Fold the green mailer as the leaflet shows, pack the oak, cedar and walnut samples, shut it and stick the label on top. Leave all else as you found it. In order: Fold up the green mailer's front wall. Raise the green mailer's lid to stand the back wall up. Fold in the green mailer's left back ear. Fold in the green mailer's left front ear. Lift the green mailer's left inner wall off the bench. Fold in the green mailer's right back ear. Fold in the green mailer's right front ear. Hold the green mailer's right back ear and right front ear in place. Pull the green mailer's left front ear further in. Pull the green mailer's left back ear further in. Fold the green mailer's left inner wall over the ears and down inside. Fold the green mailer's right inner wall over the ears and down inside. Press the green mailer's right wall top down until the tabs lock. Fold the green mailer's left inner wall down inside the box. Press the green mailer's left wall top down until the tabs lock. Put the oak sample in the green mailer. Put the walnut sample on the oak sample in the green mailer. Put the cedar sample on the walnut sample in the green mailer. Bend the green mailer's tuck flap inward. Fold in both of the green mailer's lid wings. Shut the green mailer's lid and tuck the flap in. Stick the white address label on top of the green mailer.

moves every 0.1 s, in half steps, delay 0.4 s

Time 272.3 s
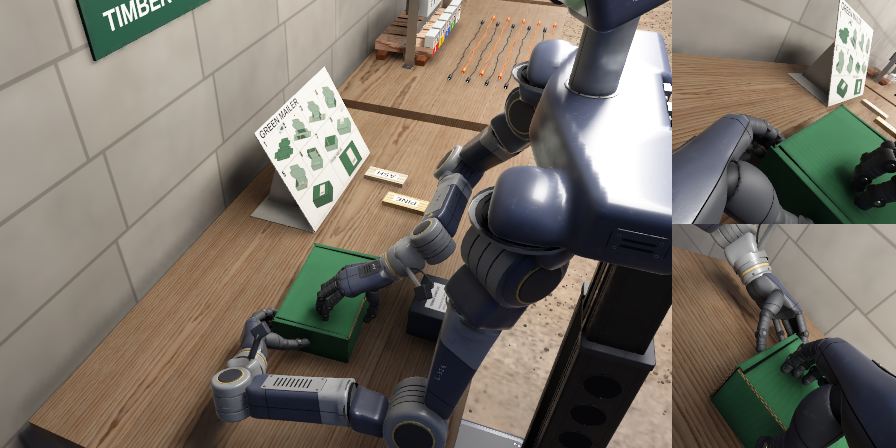C539 R505708438475597498404475491075t515503624i521591625m504595625r487591622l472593608e572673515 L476714435568547557564500423083t515502624i521405625m504404625r487404622l473406607e530682365

Ri500500501m500482500e554534462
Ri500501500m500481500e553530460
Rm500480500e551528457
Re547524455
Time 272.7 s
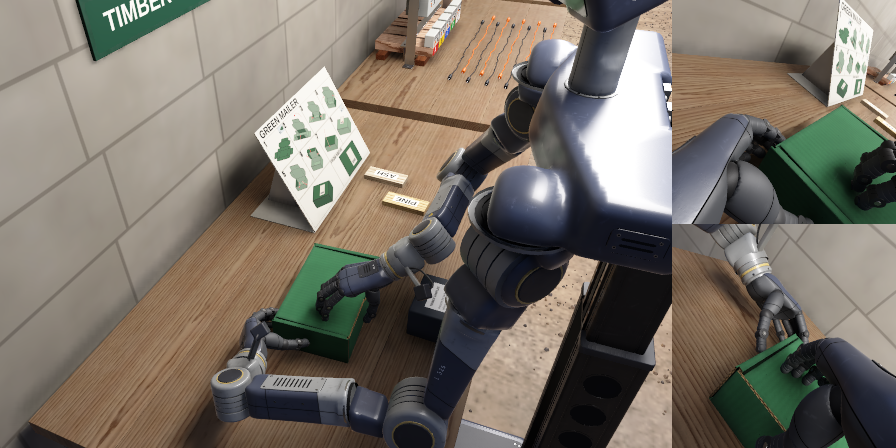C539 R505708438475597498404475491074t515503624i521590625m504594625r487591622l472593608e575675513 L475714435568547557564500423083t515502624i521404625m504404625r487404622l473406607e530682365

Rm501479499e543520456
Re537518457
R508520503m501478499e533514458
R508510503t500498500i500501500m501480499r500502500l500501500e524510463 L496494497t500501500i500498500m500498500r500498499l499495498
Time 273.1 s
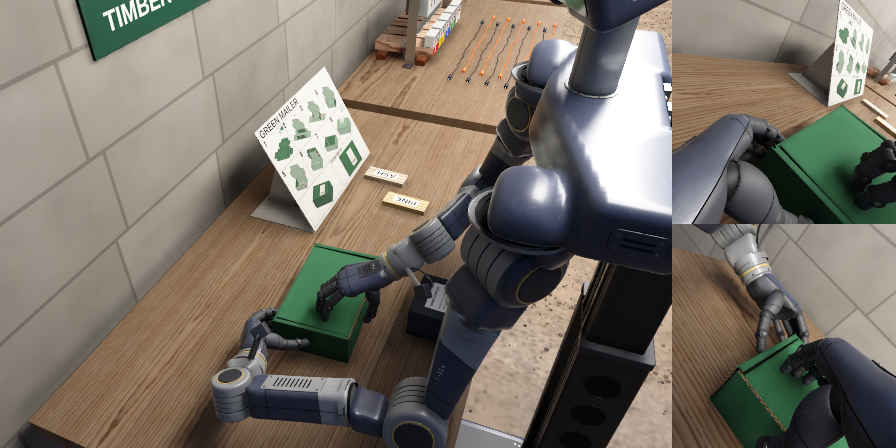C539 R505708438475597498404475491074t515503624i521590626m503594625r487591622l472593608e586681506 L476714435568547557564500423083t515502624i521404625m504404625r487404622l473406607e530682365

R508478503m501479499 L481484489
R508448511501496492500t500499500 L473470480499502504500i500499500m500499500
R509434536499484496500m500504501 L484452473498506512500
R511442562498474500500m499515501 L505434468495512519500
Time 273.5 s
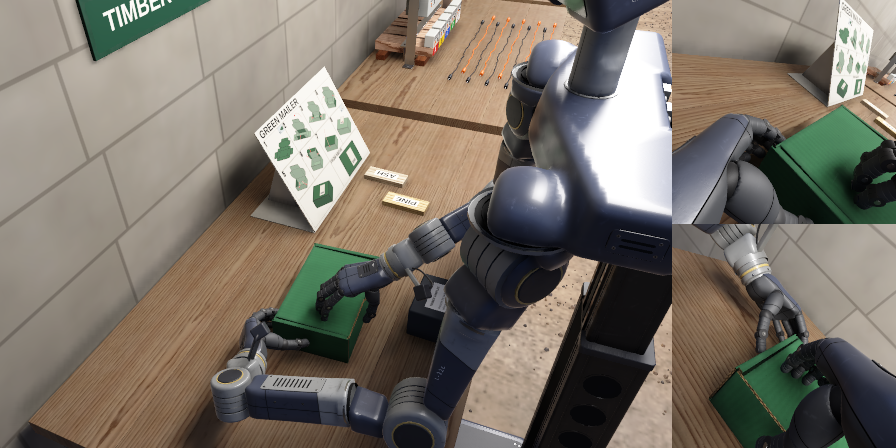C539 R505708438475597498404475491074t515503624i521591626m504594625r487591622l472593608e595684498 L475714435568547557564500423083t515502624i521404625m504404625r487404622l473406607e530682365

R515454585500464502500m499516501e513454615 L523422467494516527500
R518462596499458504500m500510500e527434626 L533418469493518531500
R516466594497458504500m500505500e534418623 L535422471493516529500
R515468585498460502500e531404614 L531430470496516526500
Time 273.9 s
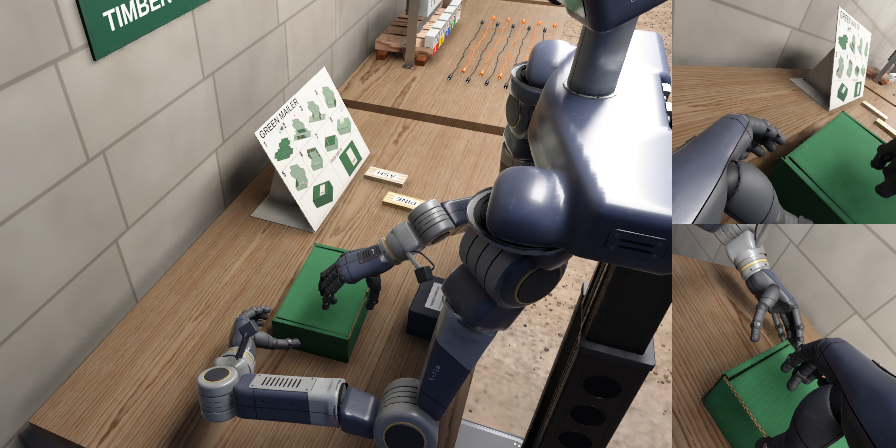C539 R506699441479598497403479486067t515502624i521592626m505575625r487593622l472592608e596685496 L471708431567550555563502422086t515503624i521402625m504402625r487402621l472402605e527681363

R514470581498460502500e530400596 L521456479498512516500
R512472579498462502500e530416565
R509476560498472502500e521454532
R506486525498486502500
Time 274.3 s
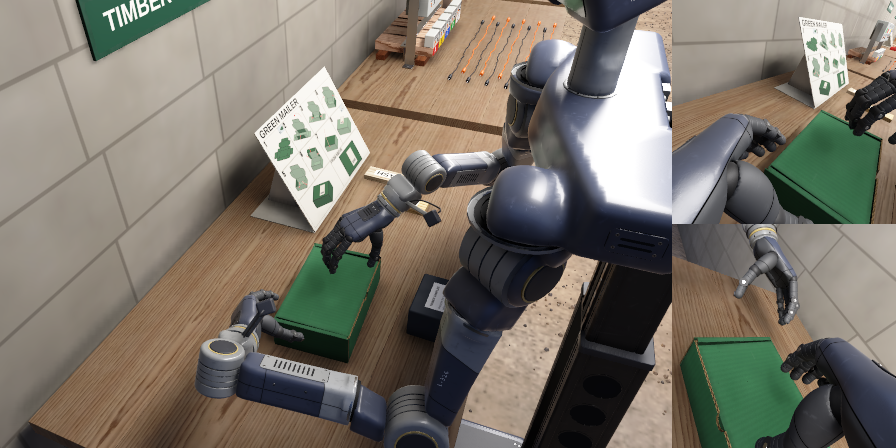C539 R509690460478597491412476459075t515502624i521592626m504591626r487593622l472592608e601672521 L476691424560566545552510415086t515503624i521402625m504403625r487402621l472401605e529681360

R506498503
hold
hold
hold
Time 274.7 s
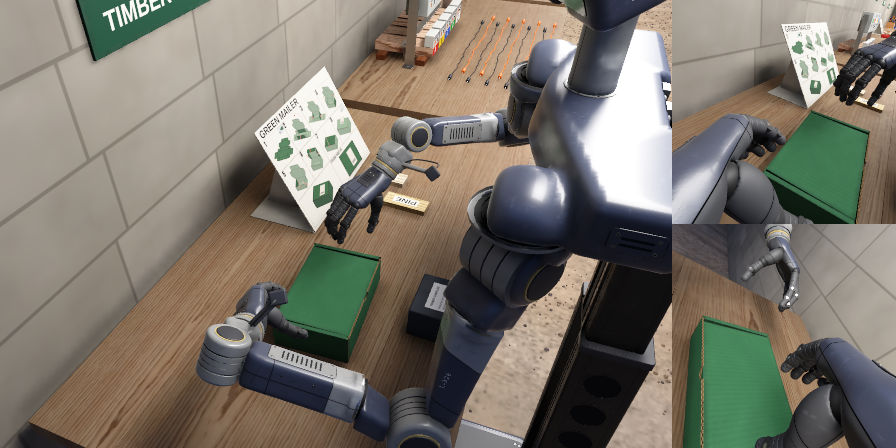C539 R511685476480597485425475439075t515502624i521592626m504592626r487593622l472592608e607655536 L479686421557571541547513412086t515503624i521402625m504403625r487402621l472401605e529681358

hold
R503500496
hold
hold
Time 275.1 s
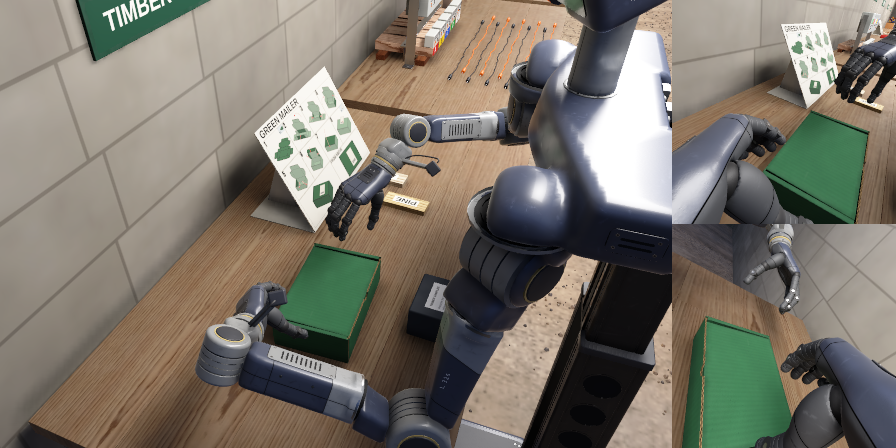C539 R511684477480597484427474437075t515502624i521592626m504592626r487593622l472592608e608655536 L479686421558571541546513412086t515503624i521402625m504403625r487402621l472401605e529681358

hold
B498497504
B493489515
B487477530
B481466545
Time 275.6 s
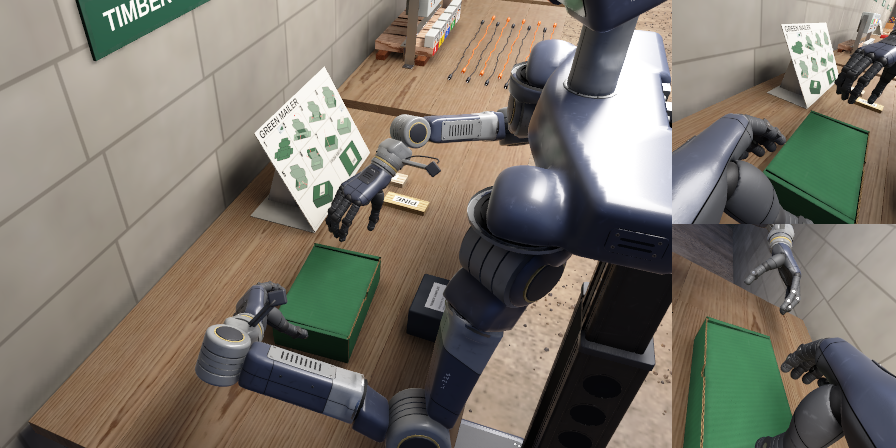C539 R511684477480597483427474437075t515502624i521592626m504592626r487593622l472592608e608655536 L479686421558571541546513412086t515503624i521402625m504403625r487402621l472401605e529681358

B476457557
B473450565
B472447569
B473447569
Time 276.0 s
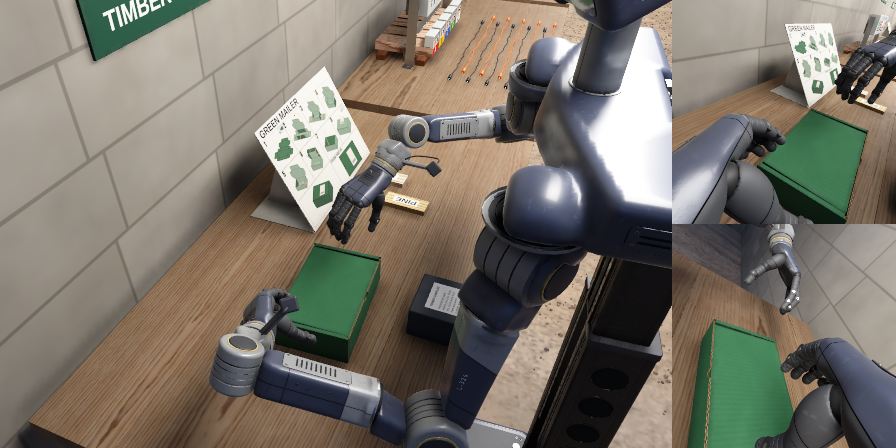C539 R512684475481597483430475433075t515502624i521592626m504592626r487593622l472592608e607655540 L482687418556570544550513415086t515503624i521402625m504403625r487402621l472401605e536681359

B474451565
B477457557
B482466545
R501500496 B487477531
